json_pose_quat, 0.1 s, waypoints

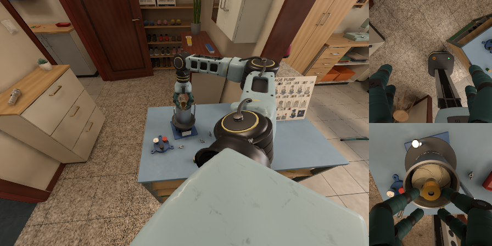R 385 -495 236, -10 14 -98, -81 -59 0, 32, tips 18 -24 131, 19 24 131, -19 19 130, -19 -19 130. L 441 181 560, 0 0 -100, 0 -100 0, 112, tips 19 66 131, 19 -66 131, -19 -66 131, -19 66 131. Base. Head -57 50. Camera 96 -66 697, 35 -54 -77, -83 -55 0
{"right": {"position": [0.385, -0.495, 0.236], "rotation": [0.039, -0.888, 0.452, 0.078], "gripper": 0.032, "thumb": [0.018, -0.024, 0.131], "index": [0.019, 0.024, 0.131], "middle": [-0.019, 0.019, 0.130], "ring": [-0.019, -0.019, 0.130]}, "left": {"position": [0.441, 0.181, 0.560], "rotation": [0.001, -1.000, 0.000, 0.001], "gripper": 0.112, "thumb": [0.019, 0.066, 0.131], "index": [0.019, -0.066, 0.131], "middle": [-0.019, -0.066, 0.131], "ring": [-0.019, 0.066, 0.131]}, "base": [0.000, 0.000, 0.000], "head": [-0.988, 0.870]}

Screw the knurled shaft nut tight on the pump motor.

{"right": {"position": [0.380, -0.501, 0.236], "rotation": [0.022, -0.963, 0.254, 0.085], "gripper": 0.031, "thumb": [0.018, -0.023, 0.131], "middle": [-0.019, 0.023, 0.131], "ring": [-0.019, -0.022, 0.131]}, "left": {"position": [0.440, 0.182, 0.560], "rotation": [0.000, -1.000, 0.000, 0.000]}, "head": [-0.980, 0.870]}
